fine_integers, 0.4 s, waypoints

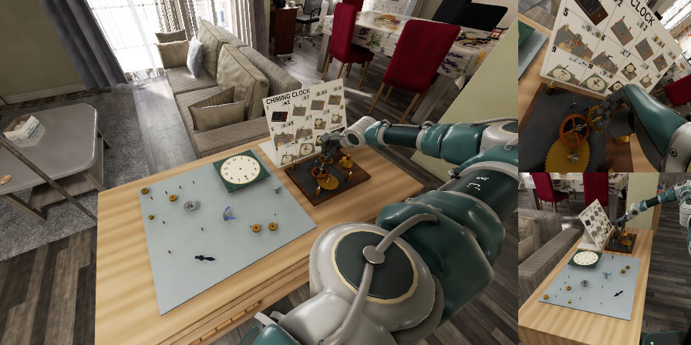R 291 -688 104, 2 -1 -100, 76 -65 2, 4, tips 15 37 124, 24 56 125, 6 55 125, -10 42 56, -22 41 52. Base. Head -49 47. Camera 103 -66 648, 45 -51 -73, -75 -66 0
29060,-68809,10358,28382,13129,242,366,1505,3694,12397,2450,5596,12542,639,5524,12493,-1033,4239,5641,-2179,4146,5166,0,0,0,-8490,8216

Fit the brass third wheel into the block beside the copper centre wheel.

29060,-68809,9958,28179,13038,641,0,1589,4378,12191,2258,5172,12357,615,5146,12314,-1064,4183,5689,-2137,4145,5169,10,24,-3,-8470,8219
